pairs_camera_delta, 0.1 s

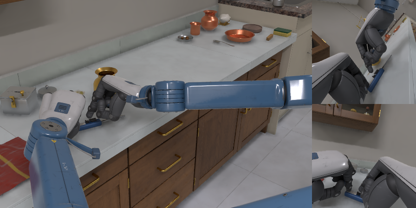R -195 29 1086, -68 61 41, -44 -78 44, 0, tips 30 63 114, 25 67 176, 8 62 105, -14 57 94, -31 55 85. L -247 56 1070, -18 33 93, -16 92 -36, 0, tips 30 -63 114, 25 -67 177, 8 -62 106, -14 -57 94, -32 -55 85. Camera 594, 1 -88 -48

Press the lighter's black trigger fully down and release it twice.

R: position x=+8 y=+0 z=+5 rotation rx=-0.1 ry=-0.1 rz=-0.1 thumb thumb_x=+0 thumb_y=+0 thumb_z=+1 index index_x=-1 index_y=+1 index_z=+1 middle middle_x=+0 middle_y=+0 middle_z=+0 ring ring_x=+0 ring_y=+0 ring_z=+0 little little_x=+0 little_y=-1 little_z=+0 | L: position x=+0 y=+5 z=+3 rotation rx=-0.3 ry=+0.1 rz=+0.0 thumb thumb_x=+0 thumb_y=+0 thumb_z=+0 index index_x=+0 index_y=+4 index_z=-1 middle middle_x=+0 middle_y=+0 middle_z=+0 ring ring_x=+0 ring_y=+0 ring_z=+0 little little_x=+1 little_y=+1 little_z=+0
